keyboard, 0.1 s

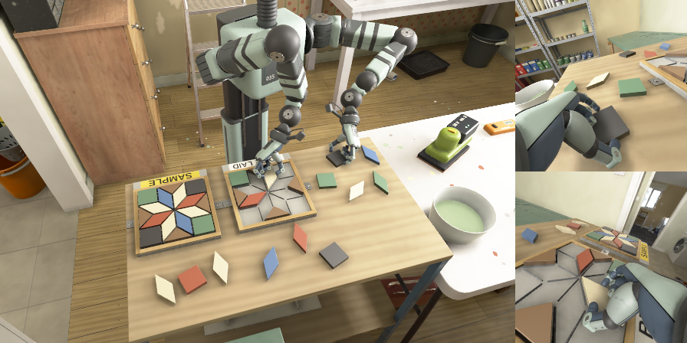R 33 848 758, 16 83 -53, -96 0 -29, 21, tips 13 16 91, 14 62 92, 5 37 55, -8 36 49. L 262 863 858, -50 82 -29, -52 -1 86, 38, tips 13 -4 96, 12 -74 97, 5 -36 62, -8 -34 55. Base. Camera 874, -1 73 68, 100 1 0

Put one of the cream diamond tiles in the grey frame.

R> thumb 0 -1 0 index 0 1 0 ring 0 0 -2 L> x6 index 0 1 0
